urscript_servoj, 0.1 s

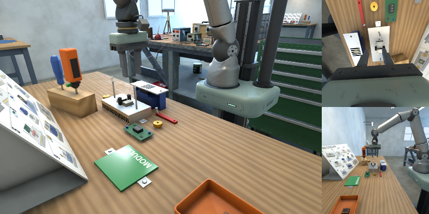R joints 26 18 23 104 -8 60 -89, 511 -60 152, 0 0 -100, 100 -1 0, 40. Torso joints 502. Base. Camera 875 474 321, -61 -67 -42, -73 68 -2
servoj([0.4624, 0.3102, 0.4053, 1.8128, -0.1410, 1.0461, -1.5601])
rq_move(163)
set_torso([0.502])
set_base([0.000, 0.000, 0.0000])

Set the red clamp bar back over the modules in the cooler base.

servoj([0.3962, 0.2613, 0.4331, 1.8882, -0.1282, 1.0203, -1.4654])
